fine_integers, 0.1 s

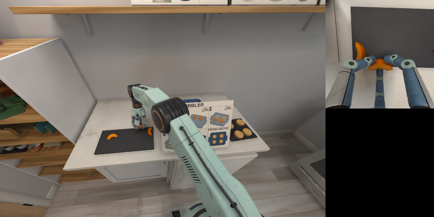R 517 312 53, -31 -1 -95, 45 88 -15, 24, tips 0 -20 147, 17 9 147, -18 10 147. Base. Camera 52 202 656, 72 -7 -69, -9 -100 0
51744,31225,5261,-6888,-27462,1214,2404,0,-1958,14688,1749,925,14654,-1790,1038,14711,0,0,0

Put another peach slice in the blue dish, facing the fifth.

51750,31221,5359,-6888,-27453,1223,944,0,-1692,14598,1430,825,14501,-1356,768,14535,8,-7,2
